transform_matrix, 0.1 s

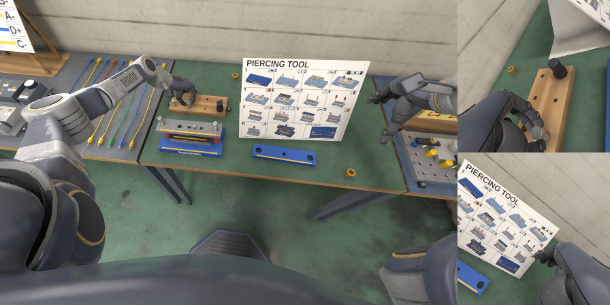R 431 -300 326, 0 0 -100, 100 0 0, 96, tips 15 -12 123, 21 106 124, 4 106 125, -13 107 122, -28 104 102. L 650 261 60, 0 0 -100, -71 71 0, 15, tips 15 -29 124, 25 -59 126, 6 -60 125, -10 -40 63, -21 -39 57. Base. Head 8 62. Camera 98 9 694, 46 7 -88, 14 -99 0
right matrix: 0.000 1.000 -0.003 0.431 1.000 0.000 0.001 -0.300 0.001 -0.003 -1.000 0.326; gripper: 0.096; thumb: 0.015 -0.012 0.123; index: 0.021 0.106 0.124; middle: 0.004 0.106 0.125; ring: -0.013 0.107 0.122; little: -0.028 0.104 0.102
left matrix: -0.706 -0.708 0.002 0.650 -0.708 0.706 0.000 0.261 -0.001 -0.002 -1.000 0.060; gripper: 0.015; thumb: 0.015 -0.029 0.124; index: 0.025 -0.059 0.126; middle: 0.006 -0.060 0.125; ring: -0.010 -0.040 0.063; little: -0.021 -0.039 0.057
base: 0.000 0.000 0.000
head: 0.139 1.081

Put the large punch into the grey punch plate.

right matrix: 0.000 1.000 -0.004 0.431 1.000 0.000 0.001 -0.300 0.001 -0.004 -1.000 0.326
left matrix: -0.706 -0.708 0.002 0.649 -0.708 0.706 0.000 0.260 -0.002 -0.002 -1.000 0.063; gripper: 0.000; thumb: 0.016 -0.038 0.122; index: 0.024 -0.053 0.124; middle: 0.006 -0.056 0.124; ring: -0.010 -0.040 0.061; little: -0.020 -0.040 0.055
